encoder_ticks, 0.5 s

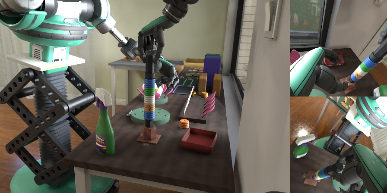R joints 109 20 -101 59 126 -114 -133, 519 -125 277, -1 -1 -100, -100 6 1, 12, tips 15 28 124, 15 65 126, 7 45 62, -10 43 56, -22 42 51. L joints 40 40 -50 113 38 -38 76, 516 -18 175, 0 -80 -60, -100 -1 1, 55, tips 15 -12 124, 23 -82 125, 6 -82 125, -10 -40 66, -21 -39 60. Torso joints 184. Base. Camera 800 -821 370, -38 88 -28, 92 40 2
3287,2274,901,2719,3480,747,530,12,15,28,124,15,65,126,7,45,62,-10,43,56,-22,42,51,2499,2509,1483,3336,2483,1617,2918,55,15,-12,124,23,-82,125,6,-82,125,-10,-40,66,-21,-39,60,184,0,0,2048

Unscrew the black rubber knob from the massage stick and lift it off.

3283,2347,915,2772,3542,853,740,20,15,23,124,15,72,126,7,44,69,-10,41,59,-22,41,55,2499,2508,1483,3336,2483,1618,2918,56,15,-12,124,23,-83,125,7,-82,126,-10,-40,67,-21,-39,60,184,0,0,2048
